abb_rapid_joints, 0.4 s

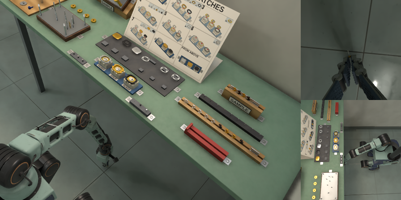R joints -18 110 -13 58 45 17 47, 470 64 39, 1 -1 -100, -93 -36 0, 5. Torso joints 26. Base. Camera 11 -503 1616, 51 36 -78, 67 -73 11
MoveAbsJ [-17.8,109.9,-13.1,57.8,45.4,16.5,46.9], vmax, fine, tool0;
g_MoveTo 5.0;
Set_torso [25.6];
Set_base [0.0,0.0,0.0];

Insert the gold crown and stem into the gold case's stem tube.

MoveAbsJ [-13.7,105.3,-7.8,63.5,34.8,13.3,25.8], vmax, fine, tool0;
g_MoveTo 0.0;
Set_base [-0.1,0.0,0.0];
